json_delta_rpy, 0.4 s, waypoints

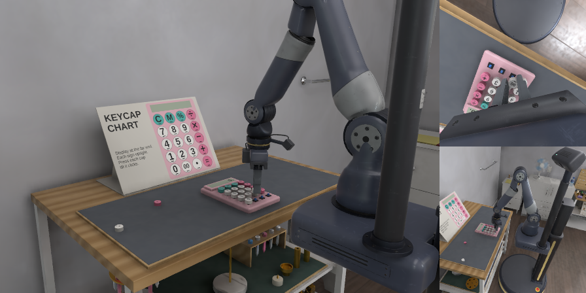R 368 49 70, 0 0 -100, -71 71 0, 20. Base. Camera -334 840 474, 71 -65 -26, -67 -74 1

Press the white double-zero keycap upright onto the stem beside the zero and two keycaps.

{"arm": {"position": {"x": 0.4, "y": -1.4, "z": -18.6}, "grip": 0.00}, "base": {"forward": 0.1, "left": 0.1, "turn_left": 0.0}}
